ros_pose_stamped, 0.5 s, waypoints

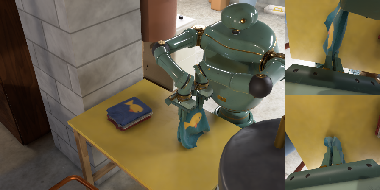R 532 39 172, 0 0 -100, 5 -100 0, 7. L 400 32 171, -1 0 -100, 5 -100 0, 6. Base. Camera 1382 776 1098, -52 -63 -58, -75 66 -3
right_pose: {position: {x: 0.5317, y: 0.0385, z: 0.1720}, orientation: {x: -1.000, y: -0.024, z: -0.001, w: 0.001}}
right_gripper: {position: 0.0067}
left_pose: {position: {x: 0.3999, y: 0.0321, z: 0.1711}, orientation: {x: -1.000, y: -0.027, z: 0.004, w: 0.001}}
left_gripper: {position: 0.0061}
base: {forward: 0.0000, left: 0.0000, turn_left: 0.000}

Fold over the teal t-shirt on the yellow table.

right_pose: {position: {x: 0.5465, y: 0.0248, z: 0.1639}, orientation: {x: -1.000, y: -0.023, z: -0.002, w: 0.000}}
right_gripper: {position: 0.0047}
left_pose: {position: {x: 0.4155, y: 0.0189, z: 0.1630}, orientation: {x: -1.000, y: -0.024, z: 0.003, w: 0.000}}
left_gripper: {position: 0.0048}
